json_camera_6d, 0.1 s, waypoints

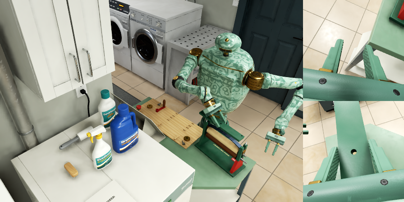R 415 133 1478, 47 88 -8, -78 37 -51, 50. L 760 328 1588, -43 90 -11, -84 -35 42, 35. Base. Camera 2098, 1 -79 -61
{"right": {"position": [0.415, 0.133, 1.478], "rotation": [0.422, -0.301, -0.855, -0.776, 0.369, -0.512], "gripper": 0.050}, "left": {"position": [0.760, 0.328, 1.588], "rotation": [-0.339, -0.275, -0.900, -0.838, -0.347, 0.422], "gripper": 0.035}, "base": [0.000, 0.000, 0.000]}

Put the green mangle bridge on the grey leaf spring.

{"right": {"position": [0.451, 0.151, 1.482], "rotation": [0.395, -0.323, -0.860, -0.782, 0.374, -0.499], "gripper": 0.040}, "left": {"position": [0.761, 0.327, 1.588], "rotation": [-0.341, -0.276, -0.899, -0.837, -0.347, 0.424], "gripper": 0.035}, "base": [0.000, 0.001, 0.000]}
